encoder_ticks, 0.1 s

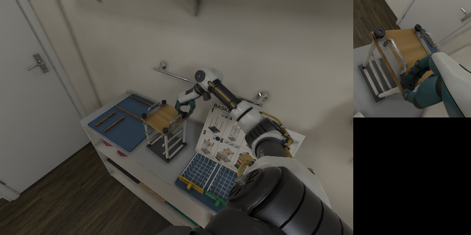R joints 19 58 83 82 -78 -44, 461 -502 254, 0 0 -100, 78 62 0, 18, tips 16 30 124, 23 63 125, 7 63 124, -10 40 63, -21 39 56. Torso joints 459. Base. Head -43 43. Camera 51 -64 786, 53 -50 -68, -68 -73 0
2259,2710,2998,2977,1162,1553,18,16,30,124,23,63,125,7,63,124,-10,40,63,-21,39,56,459,0,0,2048,1558,2537

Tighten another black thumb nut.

2149,2763,3100,2912,1306,1805,3,16,43,121,23,57,124,6,58,123,-10,40,60,-20,40,55,459,0,0,2048,1560,2535
